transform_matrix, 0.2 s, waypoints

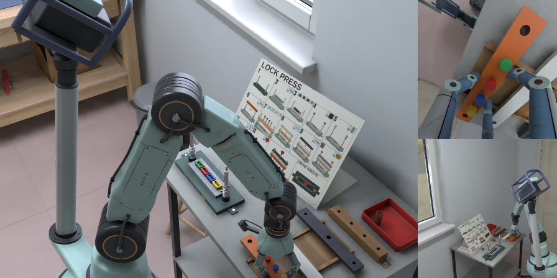R 266 -211 829, -1 0 -100, 100 -9 -1, 58, tips 0 -24 151, 38 22 147, -37 22 147. Base. Camera -353 -783 1990, 45 61 -65, 81 -59 0
matrix: 0.086 0.996 -0.012 0.266 0.996 -0.086 -0.003 -0.211 -0.004 -0.012 -1.000 0.829; gripper: 0.058; thumb: 0.000 -0.024 0.151; index: 0.038 0.022 0.147; middle: -0.037 0.022 0.147
base: 0.000 0.000 0.000

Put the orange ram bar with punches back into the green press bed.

matrix: 0.087 0.995 -0.043 0.267 0.996 -0.087 0.000 -0.211 -0.003 -0.043 -0.999 0.847; gripper: 0.043; thumb: 0.000 -0.005 0.144; index: 0.031 0.008 0.144; middle: -0.033 0.009 0.145
